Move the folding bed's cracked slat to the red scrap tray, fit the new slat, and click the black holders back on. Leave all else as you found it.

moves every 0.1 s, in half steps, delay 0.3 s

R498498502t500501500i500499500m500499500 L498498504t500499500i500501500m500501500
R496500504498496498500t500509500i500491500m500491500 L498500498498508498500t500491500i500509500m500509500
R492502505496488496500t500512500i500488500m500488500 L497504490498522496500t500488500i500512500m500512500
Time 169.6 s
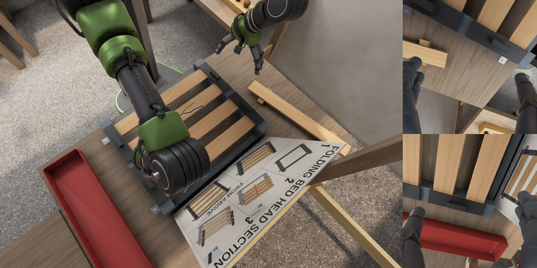C569 R479641277500600500588500452126t500425646i512574647m488574647e454563342 L536641370500600500412500548126t500575645i512426647m488426647e511558433

R485504507496480496500t500511499i500489499m500489499 L495506484496534496500t500489500i500511500m500511500
R481504508494474496500t500510499i500490499m500490499 L493506483496544496500t500489500i500511500m500511500
R475504510494470496500t500511500i500489500m500489500 L491504485498550496500t500489500i500511500m500511500
R473502512494468496500t500512500i500488500m500488500 L491500487498552496500t500489500i500511500m500511500
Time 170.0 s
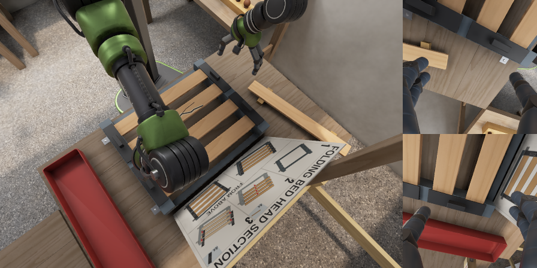C569 R478642277501600499589499454111t500435646i512563647m488563647e453563343 L536641369501600499415501553112t500565646i512436647m488436647e511558432

R471500514496466496500t500512500i500488500m500488500 L489498491498552498500t500489500i500511500m500511500
R467498519498466498500t500512500i500488500m500488500 L491498493498552498500t500489500i500511500m500511500
R466496521498466500500t500512500i500488500m500488500 L490498495500552500500t500489500i500511500m500511500
R464494523498468502500t500512500i500488500m500488500 L490498497500552500500t500489500i500511500m500511500
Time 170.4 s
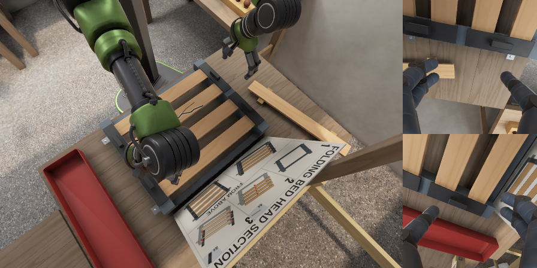C569 R475642278503600497595496469084t500449645i512550647m488550647e450567348 L535642366502600497432504574086t500552646i512449647m488449647e510554427

R460494525500468502500t500512500i500488500m500488500 L488496497500552500500t500489500i500512500m500512500
R458492527500468504500t500512500i500488500m500488500 L488496499500552500500t500488500i500512500m500512500
R456490532500466502500t500512500i500488500m500488500 L486496499500552498500t500488500i500512500m500512500
R457488534500466504500t500504499i500497499m500497499 L486498503500552500500t500497499i500502499m500502499
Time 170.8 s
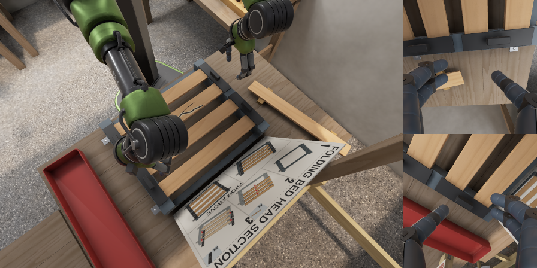C569 R470642281504600497599495487055t500464646i512535647m488535647e445571355 L534642364501600496456504590059t500538646i512463647m488463647e509552424

R455488534500466502500t500512497i500491498m500491498 L484496503498552500500t500491497i500507498m500507498
R455486536502466502500t500503500i500498500m500498500 L484496505498554500500t500495500i500505500m500505500
R453486536502466502500t500510497i500492498m500492498 L485494507498554500500i500504501m500504501
R453486538502468502500t500498501i500500501m500500501 L485492507500552500500t500501501i500500501m500500501
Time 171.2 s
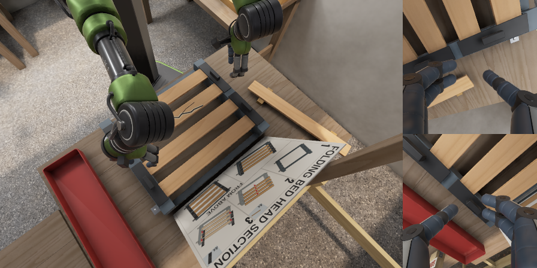C569 R463641285503600498600497505033t500475645i512525646m488525646e441574363 L532642364500600496483504598038t500528645i512473646m488473646e506553423

R453486538502468502500t500505499i500496499m500496499 L483490509500552500500t500491497i500507498m500507498
R453486538502468500500t500496502i500502501m500502501 L481488510500552500500t500498500i500502500m500502500
R453484538502466498500 L479488514498552502500t500494499i500505499m500505499
R451484538502466498500i500502501m500502501 L477484514498552502500t500504502i500499501m500499501
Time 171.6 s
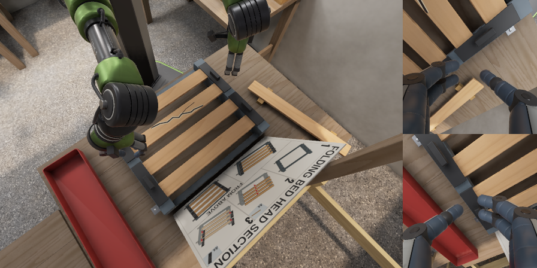C569 R456639290503600500597497523021t500481644i512520646m488520646e436576372 L529642364498600495512505599029t500523645i512477647m488477647e502556427

R451484540502466498500 L477482518496552502500t500503501
R451484540502468498500 L475480518496552502500
R451484542502468496500t500499500 L476478520494552502500
R453484540502468496500 L476478520492552503500t500501500i500499500m500499500
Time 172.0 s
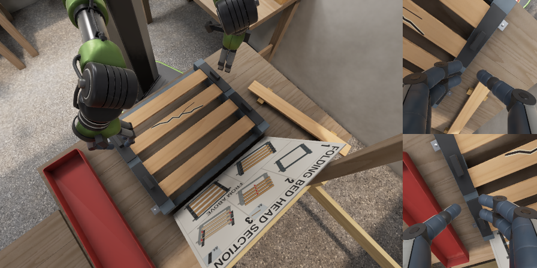C569 R448637296504600502591496541025t500479645i512521646m488521646e431577382 L526640366496600495539506592022t500520645i512481646m488481646e498561432

R459484537502470496500 L478478520492550503500
R466486531500476498500 L480478520492546503500
R476490522500484498500 L483482517494536502500
hold
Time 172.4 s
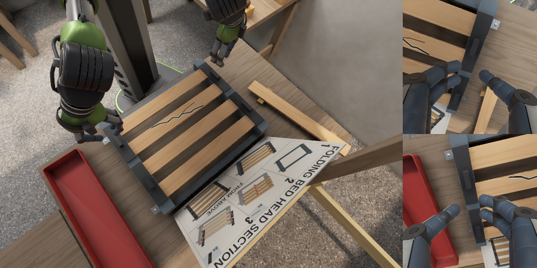C569 R441635302505600504583493556026t500478645i512521646m488521646e428577391 L522636368493600494563509577025t500522646i512480647m488480647e494566440

L495494506498510500500
L498498502
hold
hold
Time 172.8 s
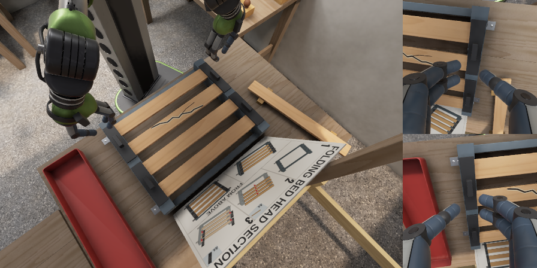C569 R437633305506600505577492563026t500478645i512521646m488521646e426577397 L520634370490599493576512564026t500522646i512479647m488479647e491570447

hold
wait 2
R498496506 L498498504
L498498504
hold
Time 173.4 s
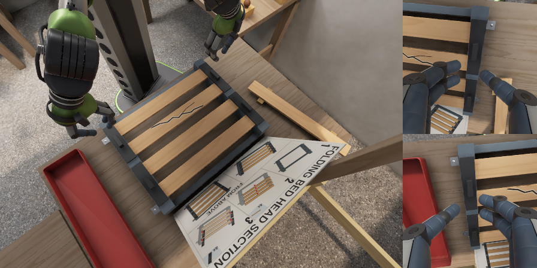C569 R437633305506600505577492563026t500478645i512521646m488521646e426576398 L520634370490599492577512563026t500522646i512479647m488479647e491570447

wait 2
L500498504
R502498504 L500498506 B500500499
R504498504500498500500 L503498510500498500500 B501499497
R508498505 L503500514 B501499495
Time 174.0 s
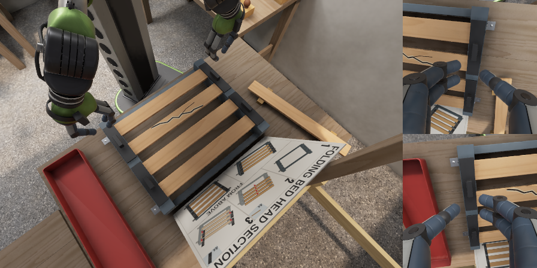C569 R437633306506600505577492563026t500478645i512521646m488521646e426576398 L520634370490599492577512563026t500522646i512479647m488479647e491570447

R513500507500496500500 L505500516500496500500 B501498494
R517500509 L508500519 B502498493
R519498511500496500500 L510498523500496500500 B502498491
R523498510500494500500 L510498525500494500500 B502498489
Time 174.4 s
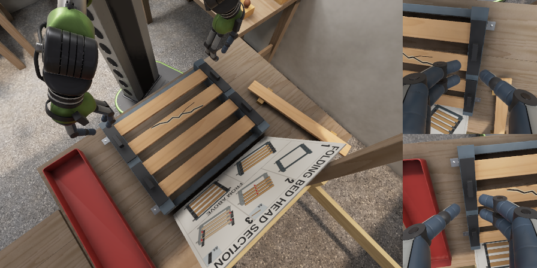C569 R437633306506600505577492563026t500478645i512521646m488521646e426576398 L520634370490599493577512563026t500522646i512479647m488479647e491570447

R527498512500494500500 L512498529500494500500 B502497488
R529498514500494500500 L513498533500494500500 B503496487
R531498516500492500500 L515500537500492500500 B504496486
R533498515500492500500 L517500539500492500500 B504496484
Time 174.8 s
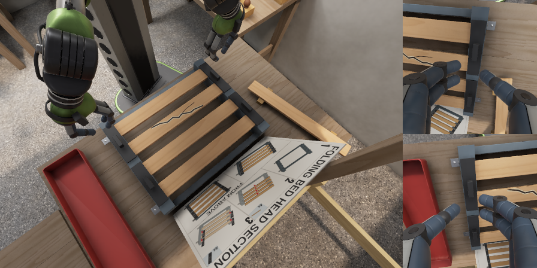C569 R437633305506600505577492563026t500478645i512521646m488521646e424576398 L519634370490599493577512563026t500522646i512479647m488479647e492571447

R537500517500490500500 L517500541500490500500 B504496483
R542500519500490498500 L520500545500490500500 B504495482
R544498521500490498500 L520498549500490500500 B504495481
R546498520500490498500 L522498550500490500500 B504495480
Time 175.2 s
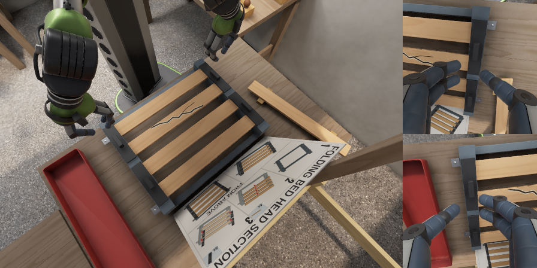C569 R436633305506600505577493563026t500478645i512521646m488521646e422576396 L519634370490599493577512563026t500522646i512479647m488479647e492573447

R548498520500490500500 L522498552500490500500 B504495479
R550498522500488500500 L522500554500488500500 B505494478
R552498522500488500500 L525500556500488500500 B505494477
R554500522500488500500 L525500558500488498500 B505494476
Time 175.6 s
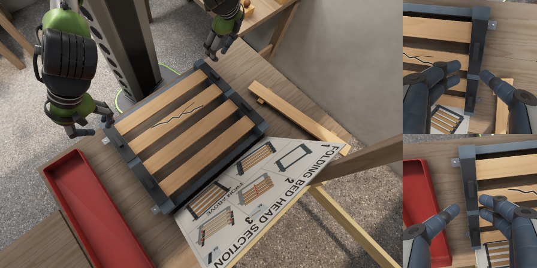C569 R436633305506600505577492563026t500478645i512521646m488521646e418576396 L519634370490599493577512563026t500522646i512479647m488479647e493574447

R556500522500488498500 L527500558500488498500 B505494476
R556498524500486498500 L525498562500486498500 B506494476
R558498525500486498500 L527498562500486500500 B506493475
R560498525500486500500 L527498564500486500500 B506493474
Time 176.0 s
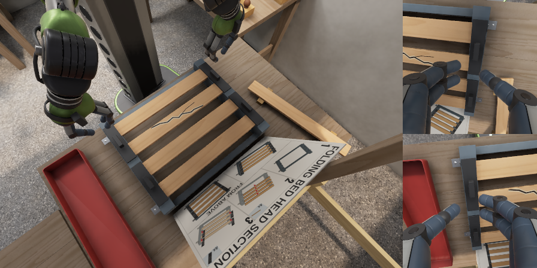C569 R436633305505600505578493563026t500478645i512521646m488521646e414576394 L519634370490599492577512562026t500522646i512479647m488479647e494576447

R560498525500486500500 L527500564500486500500 B505493474
R560498523500486500500 L527500564500486500500 B505494474
R560498525500486498500 L527500566500486500500 B506493474
R560498525500486498500 L527500566502486500500 B506493474
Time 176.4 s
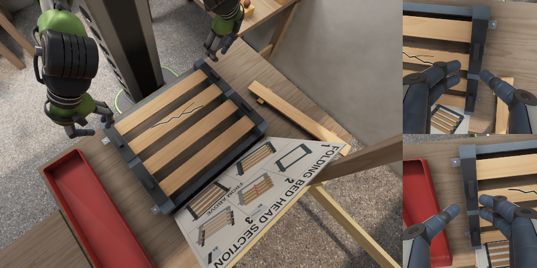C569 R436633305506600504577493563026t500478645i512521646m488521646e409576392 L519634369490599492577513562026t500522646i512479647m488479647e494577447

R562500525502486498500 L529500566502486500500 B506493474
R560500525502486500500 L529498564500486500500 B506494474
R560500525500486500500 L527498566500486500500 B506494474
R558498525500486500500 L527498564500486498500 B505493474
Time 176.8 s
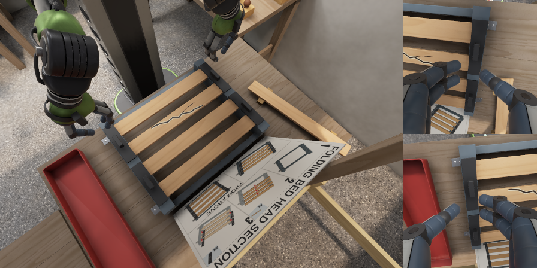C569 R436633305506600504577493563026t500478645i512521646m488521646e404576389 L519634370490599492577513563026t500522646i512479647m488479647e494577448

R558498525500488498500 L525500562500486498500 B505493475
R556498526500488498500 L525500562500486498500 B505494476
R556500524500488498500 L525500560500488500500 B505494476
R556500522500486500500 L527498558500488500500 B505494476
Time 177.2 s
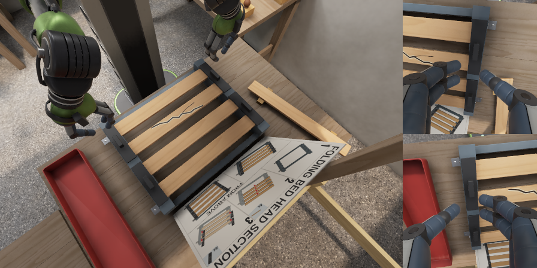C569 R437633305505600504577493563026t500478645i512521646m488521646e400576386 L520634370490599492577513563026t500522646i512479647m488479647e494577448

R554498522502486500500 L525500556500488500500 B505494477
R552498520502488500500 L522498554500488500500 B505494479
R550498522500490498500 L522500552502488500500 B505494480
R546500520500490498500 L522498550502490500500 B505495480
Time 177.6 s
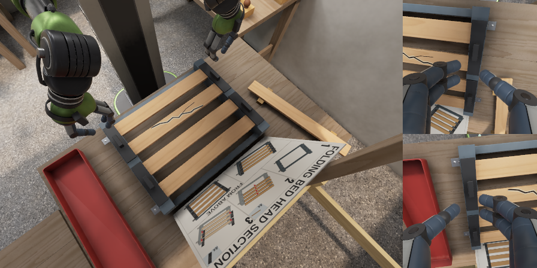C569 R437633305506600504577493563026t500478645i512521646m488521646e396576383 L519634370490599492577513563026t500522646i512479647m488479647e492576448

R544500519500490498500 L520500549500490498500 B504496481
R541498517500490500500 L520500547500490498500 B504496482
R539498517500490500500 L518500545500490498500 B504496483
R537498517500492500500 L517498541500492500500 B503496484
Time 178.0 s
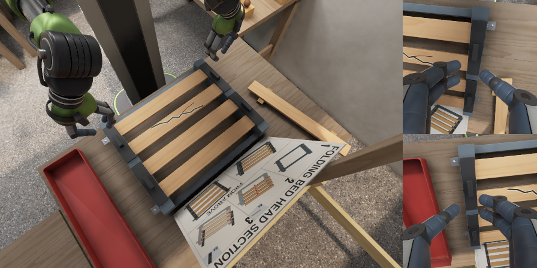C569 R437633305506600505577493563026t500478645i512521646m488521646e393577381 L520634370490599493577512563026t500522646i512479647m488479647e490575447

R533500515500492500500 L515500537500492500500 B503496486
R529500514500492500500 L513498533500494500500 B503496488
R525498512 L511500531500494500500 B503497489
R525498510500494498500 L510500527500494500500 B502498490
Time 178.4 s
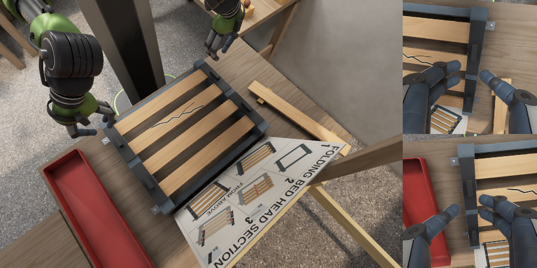C569 R438633305506600505577493563026t500478645i512521646m488521646e391577379 L520634371490599492576512563026t500522646i512479647m488479647e488574447

R521498510 L510500523 B502498491
R519498511500496498500 L510498521500496500500 B501498493
R515500507500496500500 L507498517 B501498494
R510500505 L503498512500498498500 B501499496
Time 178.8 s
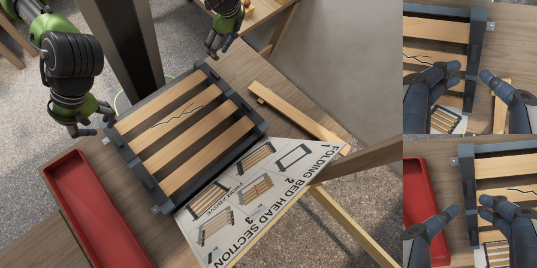C569 R438633305506600504577493564026t500478645i512521646m488521646e390577378 L520634371490599492576513564026t500522646i512479647m488479647e486573446

L503500508500498498500
L500500504 B500500499
R502498504
hold
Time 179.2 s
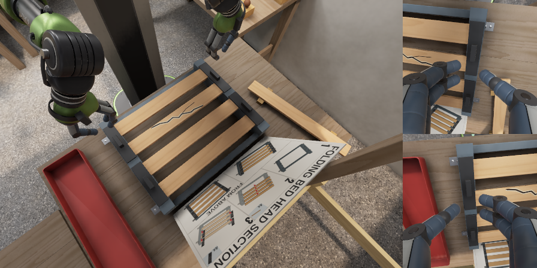C569 R438633306506600504576493564026t500478645i512521646m488521646e389577377 L520634372490599492576512564026t500522646i512479647m488479647e484572446

hold
hold
hold
R498504500 L500504502
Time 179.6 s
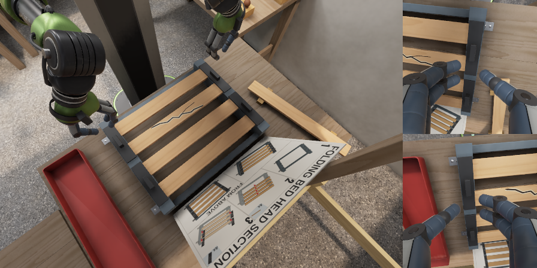C569 R439633306506600504576493564026t500478645i512521646m488521646e389577377 L520634372491599492576512564026t500522646i512479647m488479647e484572446

R500516500e500518500 L500516502e500518500
R500536502e500536500 L500536502e500536500
R500554502e500552500 L498554500e500552500
R498564502e500558500 L498564500e500558500
R498566502e500558500 L498566500e500558500
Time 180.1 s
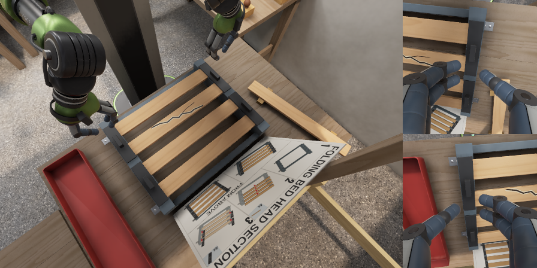C569 R438634306506600505576493564026t500478645i512521646m488521646e389577377 L520635372491599492576512564026t500522646i512479647m488479647e484573446

R498560500e500558500 L500560502e500558500
R500546502e500558500 L500546502e500558500
R500528502
hold
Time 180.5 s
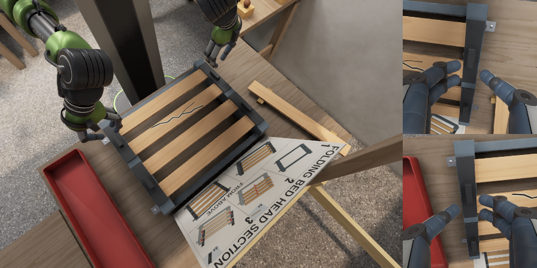C569 R438644306506600505576493564026t500478645i512521646m488521646e389586377 L520645372491599492576512564026t500522646i512479647m488479647e484581446

hold
L498502502
R498500500
hold
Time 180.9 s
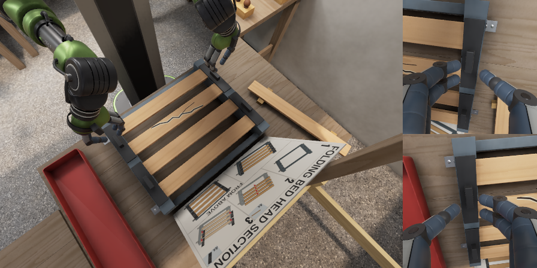C569 R439649306506600505576493564026t500478645i512521646m488521646e389593377 L520649372491599492576512564026t500522646i512479647m488479647e484588446

hold
R502516500 L496514496502500498500
R506532500500502500500 L494530495504502496500
R508548499 L491544493505502494500
R506554500 L493550493
R504552500 L496548496
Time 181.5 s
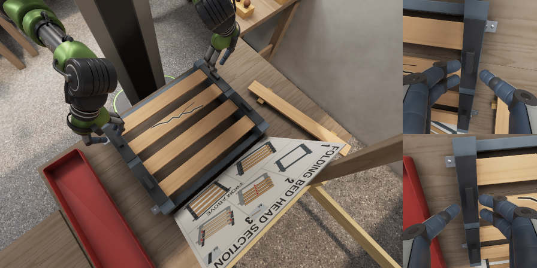C569 R439649306506600505576493564026t500478645i512521646m488521646e389593377 L520650372491599492576512564026t500522646i512479647m488479647e484588446

R502544500 L498544498
R500530500 L498530500500500498500
hold
hold
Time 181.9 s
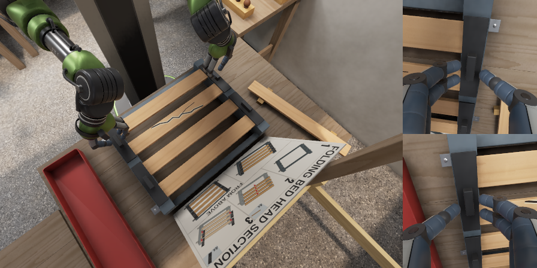C569 R440657306506600505577493563026t500478645i512521646m488521646e390593376 L519657370494600495577508563026t500522646i512479647m488479647e487589445

L498500502
hold
hold
hold
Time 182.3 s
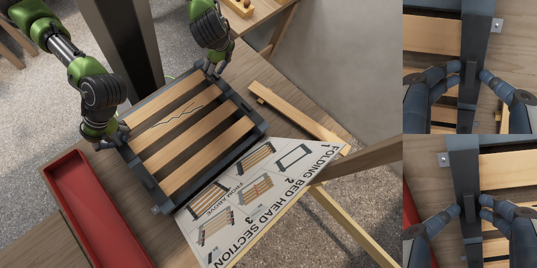C569 R440661305506600505577493563026t500478645i512521646m488521646e391593375 L519661370494600495577507563026t500522646i512479647m488479647e487589444

hold
R498500500 L498500500
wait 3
Rt500504500i500497500m500497500 Lt500496500i500504500m500504500
Ri500496500m500496500 Lt500495500i500505500m500505500
Rt500505500i500496500m500496500 Lt500495500i500505500m500505500
Rt500505500i500496500m500496500 Lt500495500i500505500m500505500
Rt500505500i500496500m500496500 Lt500495500i500505500m500505500
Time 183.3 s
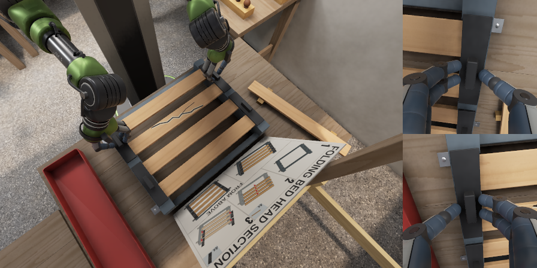C569 R440661305506600505577493563023t500480645i512520646m488520646e391593375 L519661370494600495577507563023t500520646i512481647m488481647e487589444

Rt500505500i500496500m500496500 Lt500499500i500505500m500505500
Rt500505500i500496500m500496500 Li500506500m500506500
Rt500504498i500497499m500497499 Lt500497499i500501499m500501499
Rt500512494i500490496m500490496 Lt500487495i500507496m500507496
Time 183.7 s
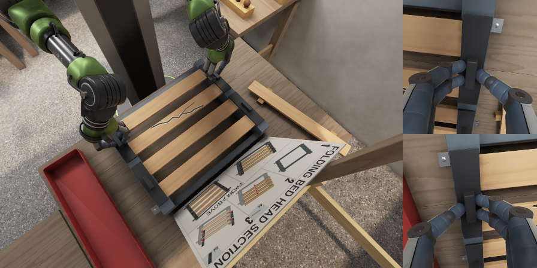C569 R440661305506600505577493563013t500485645i512515646m488515646e391593375 L519661370494600495577507563012t500516646i512487647m488487647e487589444

R498500500t500521488i500483492m500483492 Lt500478490i500514493m500514493
Rt500523487i500481491m500481491 Lt500474486i500519491m500519491
Rt500522488
R498496502 L498496500
R498486502 L498486500t500476488
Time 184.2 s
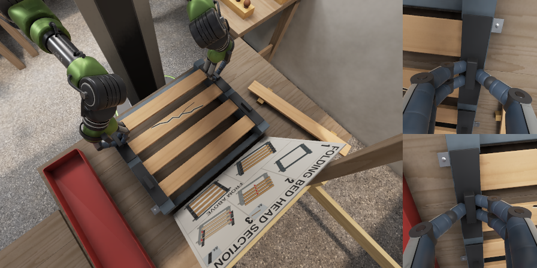C569 R440661305506600505577493563008t500488644i512514646m488513646e391593375 L519661370494600495577507563009t500514645i512489646m488489646e487589444

R500476500 L498476498
R513460493 L503460486
R531452483 L509452467
R563464465 L522464430
R594480446 L534480397
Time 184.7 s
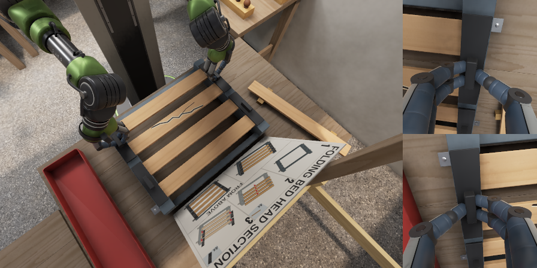C569 R440659305506600505577493563008t500489644i512513646m488513646e390593375 L519660370494600495577507564008t500514645i512489646m488489646e487589444

R615492434 L542494374
R627498430 L545498364
R627500430 L545500362
R625500432 L543500364
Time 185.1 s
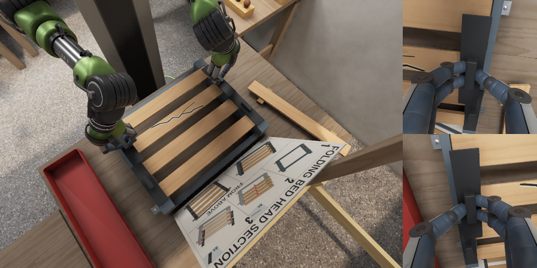C569 R449654299506600504577493563008t500489644i512513646m488513646e396593370 L522654359495600495577508563008t500514645i512489646m488489646e489591436

R608508441 L537506383
R586518453 L531516407
R554532472 L519532442
R527538486 L510540471
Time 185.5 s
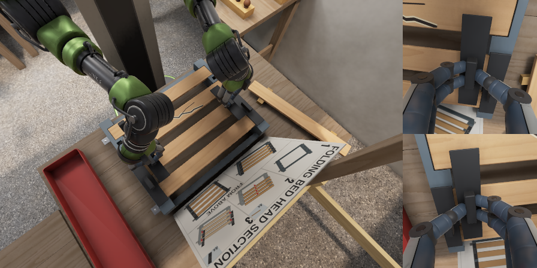C569 R470655288505600505577493563008t500489644i512513646m488513646e413589355 L530655337494600496577507563008t500514645i512489646m488489646e495593415

R508532497 L501532490
hold
hold
hold
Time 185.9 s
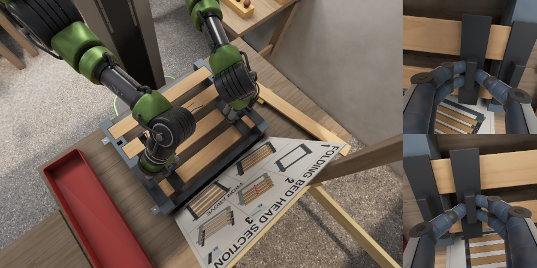C569 R479660283505600505577493563008t500489644i512513646m488513646e424584346 L533660328494600496577507563008t500513645i512489646m488489646e498592402

hold
R498498500t500516493i500485494m500485494 Lt500482492i500514494m500514494
Rt500506498i500495498m500495498 Lt500494497i500505498m500505498
Rt500499500i500501500m500501500 Lt500501500i500499500m500499500
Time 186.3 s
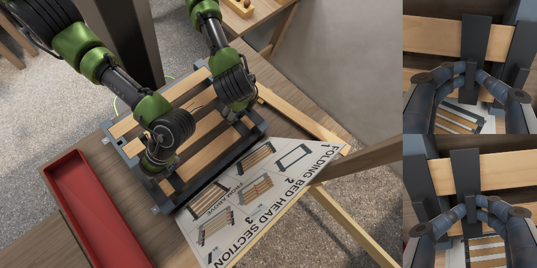C569 R479661283506600505577493563008t500489644i512513646m488513646e425583346 L533661328494600495577507563008t500513645i512489646m488489646e499592401

R498494502t500498500i500502500m500502500 L498496502t500502500i500498500m500498500
R498474504t500497500i500503500m500503500 L498488502t500503500i500497500m500497500
R499452508500496500500t500497500i500504500m500504500 L500476502t500503500i500496500m500496500
R502446520500482500500t500487500i500512500m500512500 L506460502t500512500i500488500m500488500
